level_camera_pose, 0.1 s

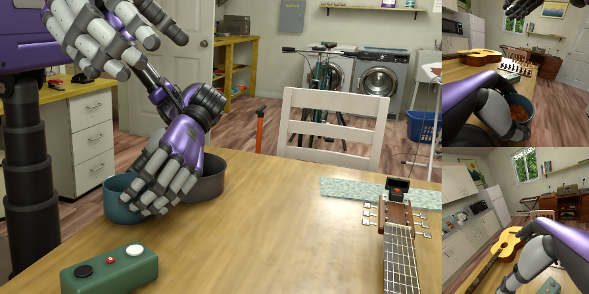R -89 46 645, 77 62 -11, -14 0 -99, 168, tips 26 -19 216, 37 182 218, 7 183 219, -22 184 213, -49 181 180. L -206 418 893, -68 68 -27, -28 10 96, 115, tips 26 -10 218, 37 -152 220, 7 -151 219, -22 -148 213, -48 -152 191. Camera 488, 1 32 95, 100 -4 0
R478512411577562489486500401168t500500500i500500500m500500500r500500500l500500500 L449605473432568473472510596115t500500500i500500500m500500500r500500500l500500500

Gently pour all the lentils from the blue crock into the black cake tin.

L449604473432568473472510596099t501476499i500514500m500511499r500502500l500503500
